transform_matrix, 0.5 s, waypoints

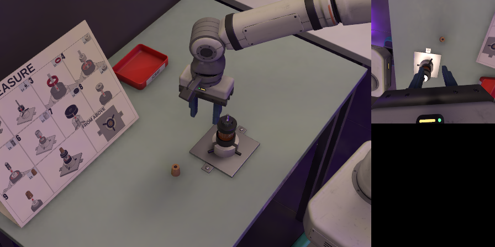R 429 276 172, 0 1 -100, 94 33 0, 44. Base. Camera -106 903 1108, 45 -47 -76, -72 -69 0
matrix: -0.329 0.944 -0.002 0.429 0.944 0.329 0.007 0.276 0.007 0.000 -1.000 0.172; gripper: 0.044
base: 0.000 0.000 0.000

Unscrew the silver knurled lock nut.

matrix: 0.636 0.772 0.002 0.411 0.772 -0.636 0.004 0.215 0.005 -0.001 -1.000 0.156
